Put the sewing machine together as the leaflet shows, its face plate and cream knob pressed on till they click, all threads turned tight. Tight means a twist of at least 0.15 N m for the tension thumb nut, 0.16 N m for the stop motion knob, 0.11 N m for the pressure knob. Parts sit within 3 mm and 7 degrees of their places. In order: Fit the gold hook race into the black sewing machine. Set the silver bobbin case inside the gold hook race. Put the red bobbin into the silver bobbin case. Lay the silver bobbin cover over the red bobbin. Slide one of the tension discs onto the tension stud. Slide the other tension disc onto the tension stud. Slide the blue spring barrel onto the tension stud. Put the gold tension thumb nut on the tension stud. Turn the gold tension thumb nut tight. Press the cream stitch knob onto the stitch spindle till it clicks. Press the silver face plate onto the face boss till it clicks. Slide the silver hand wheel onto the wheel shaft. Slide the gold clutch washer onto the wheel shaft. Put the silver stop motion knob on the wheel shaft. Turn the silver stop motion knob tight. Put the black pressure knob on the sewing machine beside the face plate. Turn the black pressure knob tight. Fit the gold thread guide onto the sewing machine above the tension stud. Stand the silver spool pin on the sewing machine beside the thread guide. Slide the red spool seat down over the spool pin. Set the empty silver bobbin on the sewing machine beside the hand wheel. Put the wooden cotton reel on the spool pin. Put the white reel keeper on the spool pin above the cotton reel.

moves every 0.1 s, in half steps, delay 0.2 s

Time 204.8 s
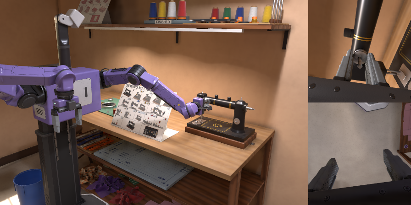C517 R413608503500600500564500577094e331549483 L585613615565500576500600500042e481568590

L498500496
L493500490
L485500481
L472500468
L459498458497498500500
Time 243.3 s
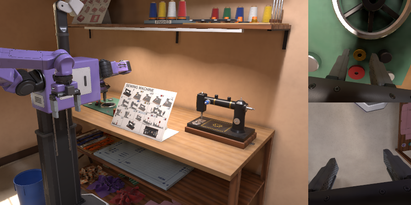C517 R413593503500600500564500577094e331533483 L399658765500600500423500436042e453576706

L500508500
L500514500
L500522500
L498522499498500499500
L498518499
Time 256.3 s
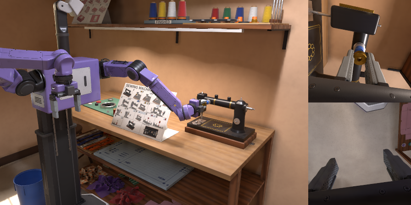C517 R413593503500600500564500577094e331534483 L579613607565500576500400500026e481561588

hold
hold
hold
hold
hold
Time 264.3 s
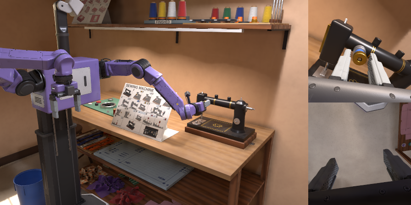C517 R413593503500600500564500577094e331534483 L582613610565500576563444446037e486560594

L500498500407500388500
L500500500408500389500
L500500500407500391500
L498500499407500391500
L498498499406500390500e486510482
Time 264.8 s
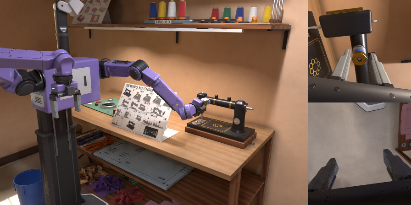C517 R413593503500600500564500577094e331533483 L582613611565499576507401493037e483562590

L498500499406500390500
L499500502406500390500
L500500500410500393500
L500500500421500406500
L500500500437500424500e490512490
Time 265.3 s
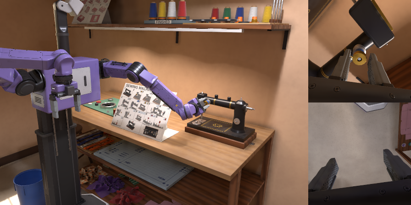C517 R413593503500600500564500577094e331533483 L581613611565500576437443553037e480564586

L500500500459500451500
L500500500479500474463
hold
hold
hold
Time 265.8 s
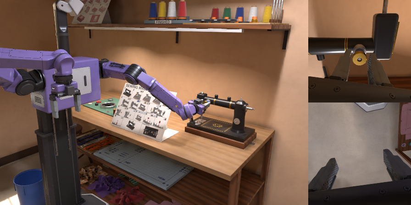C517 R413593503500600500564500577094e331533483 L581613610565500576425483564025e478566585

L500500500502500501500
L500500500513500515500
L500500500529500535500
L500500500552500563500
L500500500571500585500
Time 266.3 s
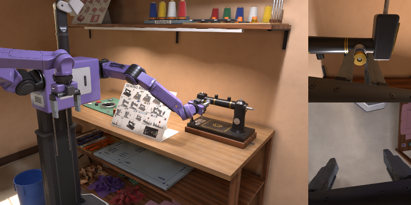C517 R413593503500600500564500577094e331533483 L581613610565500576425479563025e478566585

L500500500584500600500e517484518
L500500500590500607500
L500500500592500611500
L500500500592498611500
L500500500592498611500e517486523
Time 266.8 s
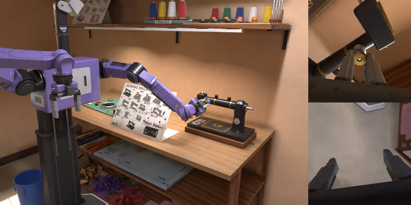C517 R413593503500600500564500577094e331533483 L582613610565499576457417536025e481563588

L500500500592500611500
L500500500592500611500
L500500500592500611500
L500500500592500611500e516488522
L500500500592500611500
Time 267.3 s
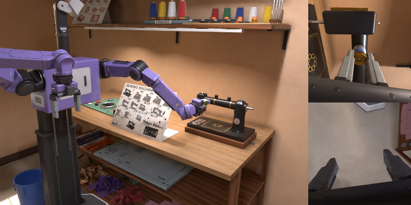C517 R413593503500600500564500577094e331534483 L582613610565500576534410471025e484561592

L500500500592500611500
L500500500592500611500
L500500500593500612500e517494523
L500500500593498612500
L500500500593498612500
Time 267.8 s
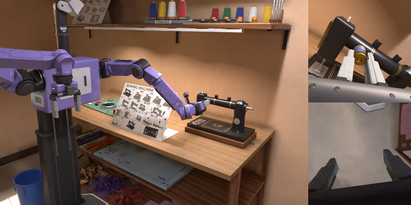C517 R413593503500600500564500577094e331533483 L582613610565500576574476437025e487560595

L500500500592498611500
L500500500592500611500
L500500500592500611500e516498522
L500500500593500612500
L500500500593500612500
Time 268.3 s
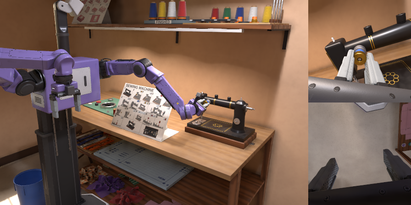C517 R413593503500600500564500577094e331534483 L582613610565500576557566452025e489559599

L500500500593500612500
L500500500592500611500
L500500500592500611500e511500519
L500500500588500608500
L500500500578500595500
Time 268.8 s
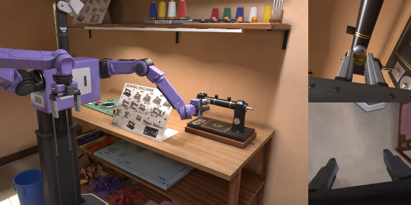C517 R413593503500600500564500577094e331534483 L582613611565500576491599508025e491559602

L500500500563500576500
L500500500541500549500
hold
hold
hold
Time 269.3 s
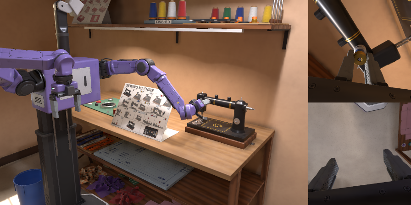C517 R413593503500600500564500577094e331534483 L582613611565499576444568548025e493559604

hold
hold
hold
L500500500499498502512
hold
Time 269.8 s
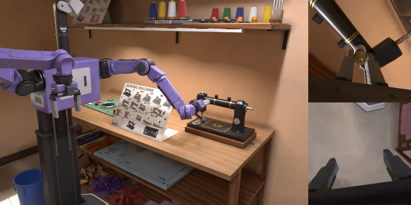C517 R413593503500600500564500577094e331534483 L582613611565499576443565549025e493559604

hold
L499500502500500500500
L499500502496500495500
L500498500485500481500
L500498500468500460500e500500500
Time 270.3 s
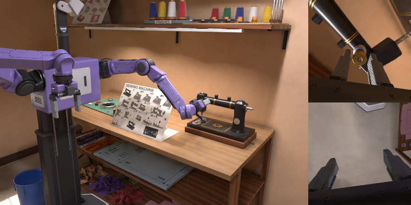C517 R413593503500600500564500577094e331534483 L582613611564500577442565549037e493559604

L500500500446500433500
L500500500427500414500
L500500500416500400500
L500500500410500393500e491498485
L500500500410500391500
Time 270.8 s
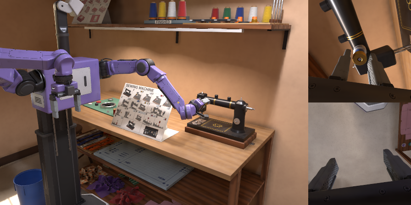C517 R413593503500600500564500577094e331534483 L582613611564500577477595520037e492559603

L500500500410500391500
L500500500410500391500e493502487
L500500500407500391500
L500500500407500391500
L500498500408500389500
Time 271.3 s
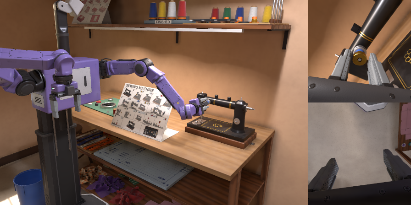C517 R413593503500600500564500577094e331533483 L582613611564500576546580461037e490559600

L500500500410500391500
L498498499410500391500e489502484
L500500500409500392500
L499500502407500391500
L499500502407500391500
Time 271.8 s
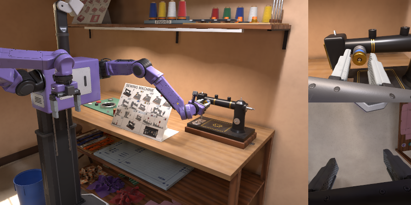C517 R413593503500600500564500577094e331533483 L582613611565500576576507435037e488559596

L500500500408500389500
L500498497409500392500e489508481
L500500500409500392500
L500498500409500392500
L499500502407500391500
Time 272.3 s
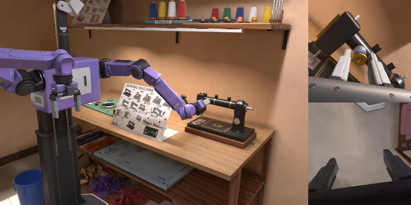C517 R413593503500600500564500577094e331533483 L582613610565500576548423459037e485561593

L498500499407500391500e487512480
L498500499407500391500
L500500500407500391500
L500498500409500392500
L500500500409498392500e485512486
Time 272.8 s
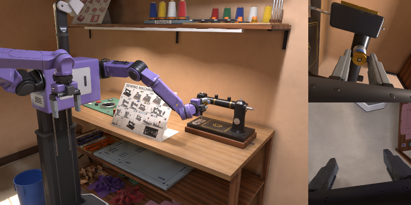C517 R413593503500600500564500577094e331533483 L582613611565500576480404517037e482563589

L500500500414498396500
L500500500425500410500
L500500500442500431500
L500500500463500456500
hold
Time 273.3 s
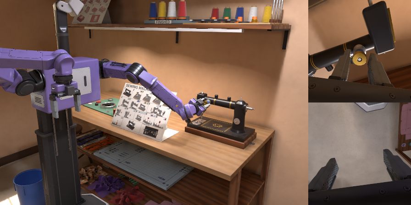C517 R413593503500600500564500577094e331533483 L582613611565500576428465560037e479566586

L500498500
hold
hold
L500500500500500500463
hold
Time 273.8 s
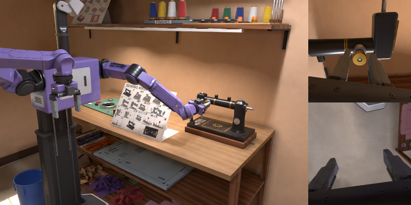C517 R413593503500600500564500577094e331533483 L582613611564500577425478563037e479566585

hold
hold
L500500500505500506500
L500500500517500521500
L500500500534500541500
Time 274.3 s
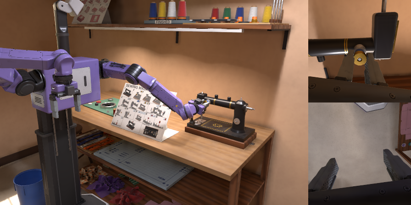C517 R413593503500600500564500577094e331533483 L582613611564500577425478563025e479566585

L500500500556500565500
L500500500573500586500e515486517
L500500500584500600500
L499500502588500605500
L499500502590500609500
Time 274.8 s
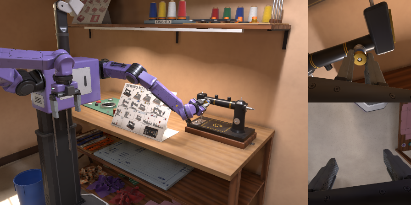C517 R413593503500600500564500577094e331534483 L582613611564500577441436549025e481564587

L499500502590500609500e520482523
L499500502590500609500
L499500502590500609500
L500500500590500609500
L500500500592500611500
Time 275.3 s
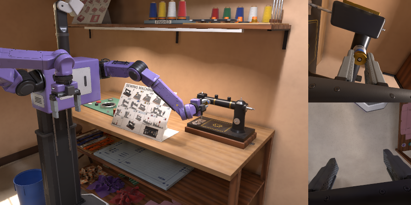C517 R413593503500600500564500577094e331533483 L582613611565499576505400495025e484561591

L500500500592500611500
L500500500592498611500e515492524
L499500502590498609500
L499498502590498609500
L499498502590498609500
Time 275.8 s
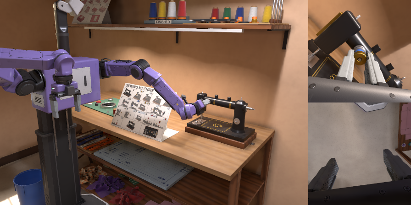C517 R413593503500600500564500577094e331533483 L582613611565499576565448444025e487560595

L500498500590500609500e517496521
L500498500591500608500
L500498500591500608500
L500498500593500609500
L500498500592500611500e514498521
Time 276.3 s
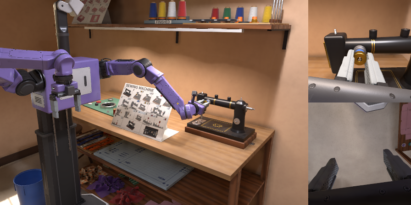C517 R413593503500600500564500577094e331533483 L582613611565500576570539440025e489559598

L500498500592500611500
L500498500590500609500
L500500500591500608500
L502500501591500608500
L502500501592500611500e511502519
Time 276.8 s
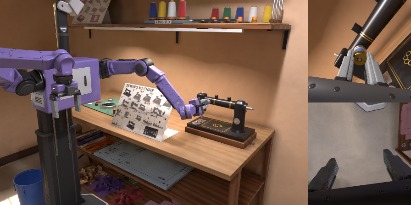C517 R413593503500600500564500577094e331533483 L582613611565500576516598486025e491559602

L502500501588500605500
L500500500576500591500
L500500500558500569500
L500500500534500544500
hold
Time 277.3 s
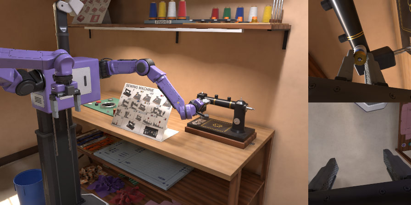C517 R413593503500600500564500577094e331533483 L582613611565499576452578541025e493559604

hold
L500500500502500504500
hold
hold
hold
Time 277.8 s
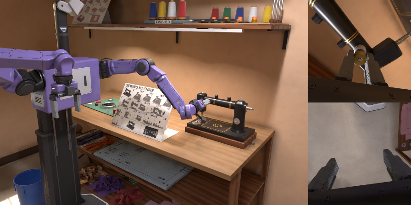C517 R413593503500600500564500577094e331533483 L582613611565500576442565549025e493559604

L500500500500500500512
L500500500497500498500
L500500500485500483500
L500500500470500464500e502502501
L500500500448500437500
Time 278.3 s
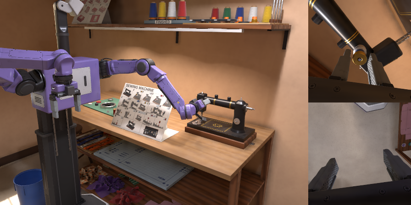C517 R413593503500600500564500577094e331533483 L582613611565500576443566549037e493559604

L500500500427500414500
L499500502412500397500
L500498500407500388500e489498484
L500498500405500387500
L500498500404500386500
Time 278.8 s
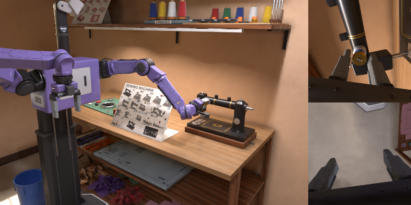C517 R413593503500600500564500577094e331533483 L582613611565500576483597515037e492559602

L500500500404500386500e491502483
L500500500404500386500
L500500500404498386500
L500500500404500386500e491502485
L500500500404500386500
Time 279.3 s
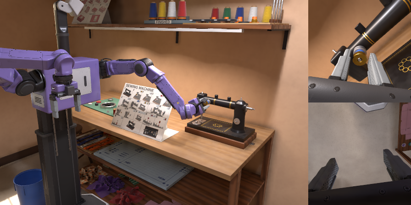C517 R413593503500600500564500577094e331533483 L582613611565500576558564451037e489559599

L498500499404500386500
L499500502404500386500
L500500500404500386500e488504483
L500500500404500386500
L500500500404498386500
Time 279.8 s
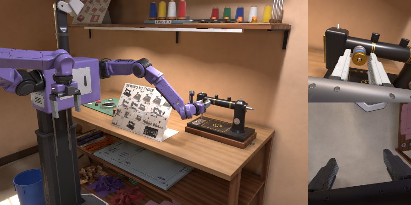C517 R413593503500600500564500577094e331533483 L582613611565500576575480436037e487560595

L500498500404498386500
L500500500404500386500
L498500499404500386500e487510480
L497500500405500387500
L499500502404500386500
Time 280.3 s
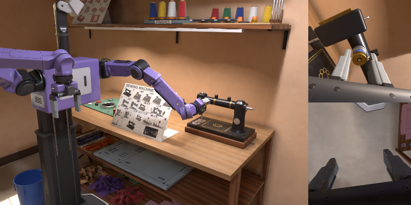C517 R413593503500600500564500577094e331534483 L582613611565500576527407477037e484561591

L500500500404500386500
L500500500404500386500e487510485
L500498497407500388500
L500500500419500402500
L500500500434500422500
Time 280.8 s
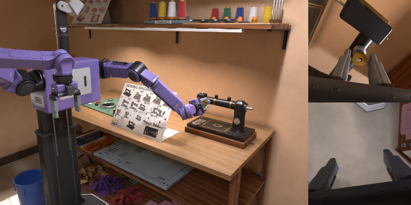C517 R413593503500600500564500577094e331534483 L582613611565500576449425543037e481564588

R500500500 L500500500458500450500
hold
hold
hold
hold
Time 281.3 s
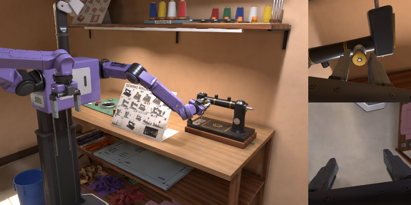C517 R413593503500600500564500577094e331534483 L582613611565500576429463560037e480565586

L500500500500500500463
hold
hold
hold
L500500500502500504500
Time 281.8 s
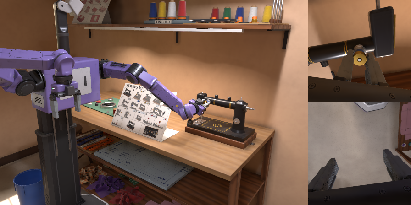C517 R413593503500600500564500577094e331534483 L582613611565500576429463560027e480565586

L500500500514500518500
L500500500530500536500
L500500500552500563500
L500500500573500586500
L500500500585500603500e517482521
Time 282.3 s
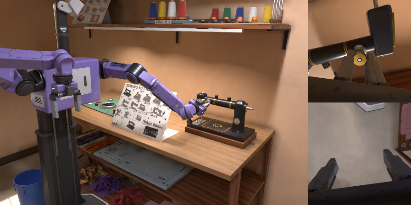C517 R413593503500600500564500577094e331534483 L582613611565500576433451556027e480565587

L500500500590500609500
L500500500593500612500
L500500500593500612500
L500500500593500615500
L500500500593500615500e516484522
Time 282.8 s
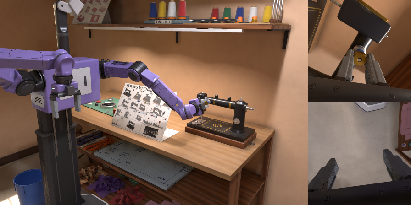C517 R413593503500600500564500577094e331534483 L582613611565499576487401510027e483562590

L500500500593498615500
L500500500595498613500
L500500500595498613500e516494525
L500500500595500613500
L500500500593500615500
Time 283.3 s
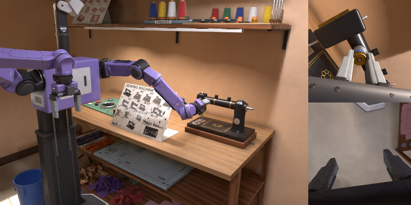C517 R413593503500600500564500577094e331533483 L582613611565499576555432452027e486560594

L500500500593498615500
L500500500595498613500e513496523
L500500500592500611500
L500500500580500597500
L500500500567500580500
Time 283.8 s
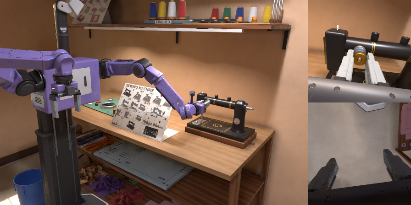C517 R413593503500600500564500577094e331534483 L582613611565500576572533439027e489559598

L500500500556500565500
L500500500549500558500
L500500500546500555500
L500500500496500495500
hold
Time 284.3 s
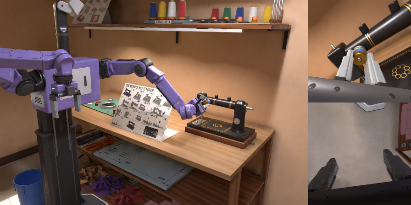C517 R413593503500600500564500577094e331534483 L582613611565500576548578460027e490559600

hold
hold
hold
L500500500502500504500
L500500500507500510500
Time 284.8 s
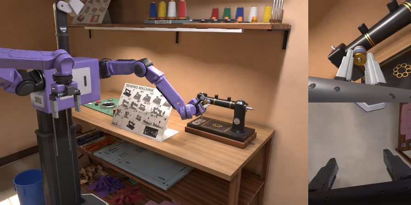C517 R413593503500600500564500577094e331534483 L582613611565500576552574456027e489559599

L500500500513500515500
L500500500515500519500
L500500500513500515500
hold
hold
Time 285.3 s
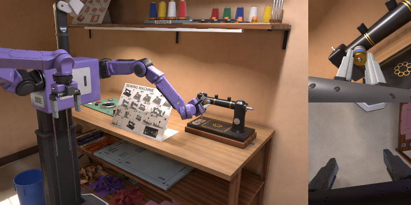C517 R413593503500600500564500577094e331534483 L582613611565500576547579460027e490559599

hold
hold
L500500500502500501513
hold
hold
hold
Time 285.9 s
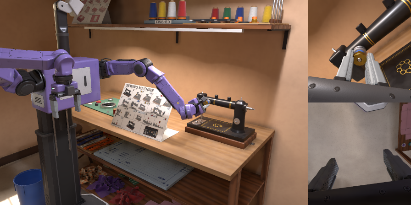C517 R413593503500600500564500577094e331534483 L582613611565500576545581462040e490559599

L495500496
L490500490e502498501
L480490480500498500500
L469470468498496499500
L460434467498490496500
L456394471497482490500
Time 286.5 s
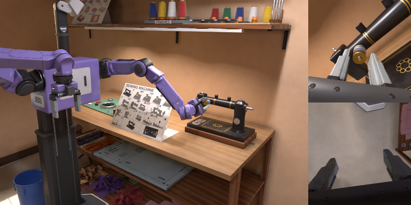C517 R413593503500600500564500577094e331533483 L580612609564500577545581463040e489558599

L453360479497474485503
L447336487495466481500
L445342503495458481500e472438496
L447364530493450482500
L459408570490444490500
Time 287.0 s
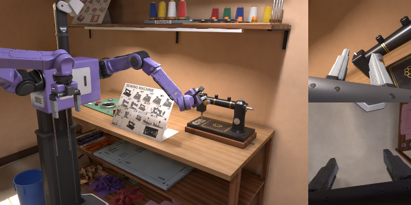C517 R413593503500600500564500577094e331533483 L572590604553497585556576467043e483544596

L475456615488440499500
L487494651485438509500
L490518671483438512500
L480530677481436515500
L464536674479434514500
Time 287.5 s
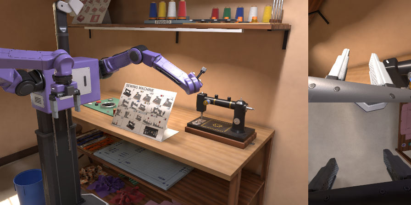C517 R413593503500600500564500577094e331534483 L565577625514504599567573488043e487542603

L448538669479432514500
L433538663480432513500
L417540653480430510500
L403540642478426509500e524504584
L389540629480424507500e519500580
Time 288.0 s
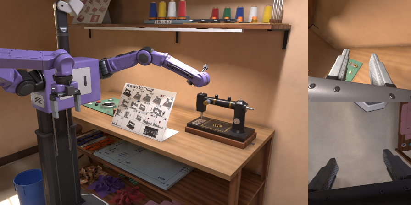C517 R413593503500600500564500577094e331534483 L557584655473515595562578505043e495545618

L379540614481422505500e512496577
L373538599482422504500
L368538583483422502500
L366536566486422499500
L366536553487422497500
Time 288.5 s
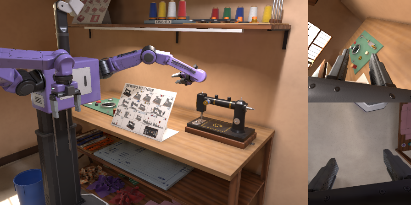C517 R413593503500600500564500577094e331533483 L536592679430525567551583523043e498545633

L366536540491420495500
L366536530492420494500
L369536520495418494500
L373536511499418492500
L378536505502418491500
